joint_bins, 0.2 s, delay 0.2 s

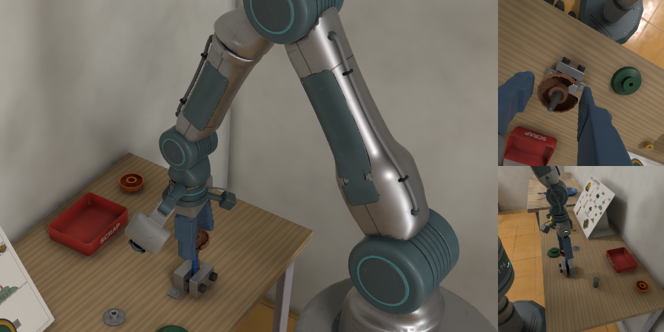R joints -6 29 128 0 23 -16, 445 46 120, 0 0 -100, -39 92 0, 67. Torso joints 255. Base. Camera -382 804 1168, 54 -59 -60, -71 -70 5

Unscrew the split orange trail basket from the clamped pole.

131 131 120 128 133 216 189 128 128 128 128
